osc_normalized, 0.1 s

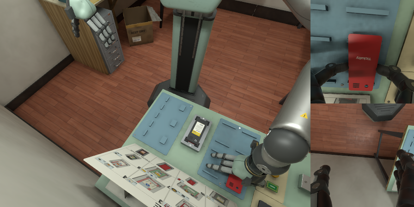R 401 -290 286, 0 0 -100, 0 100 0, 126, tips 0 -75 145, 23 74 147, 0 74 147, -23 74 147. L 630 362 4, 0 1 -100, 18 98 1, 47, tips 0 34 130, 23 -99 132, 0 -31 131, -23 -100 132. Base. Camera 825 151 660, -49 -23 -84, -36 93 -5

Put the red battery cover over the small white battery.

[0.000, 0.000, 0.000, 0.000, 0.000, 0.000, -1.00, 0.000, 0.000, 0.000, 0.000, 0.000, 0.000, 0.000, 0.000, 0.000, 0.000, 0.000, 0.000, 0.000, 0.000, 0.013, 0.000, 0.000, 0.000, 0.31, 0.000, 0.000, 0.000, 0.000, 0.014, 0.005, 0.000, 0.000, 0.000, 0.000, -0.010, -0.010, 0.000, 0.000, 0.000]
